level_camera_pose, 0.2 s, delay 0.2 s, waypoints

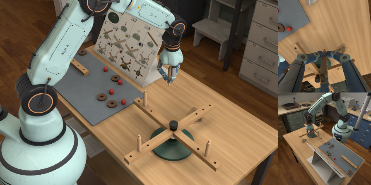R 122 865 1093, -1 100 0, 96 1 -30, 9, tips 0 -13 146, 10 6 146, -11 6 146. Base. Camera 1039, 0 65 76, 100 1 0
R530716523499600500596501470009t500500500i500500500m500500500 B500500500

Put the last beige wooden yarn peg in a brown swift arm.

R544715513499600499596500470000t500510495i487493493m513493492
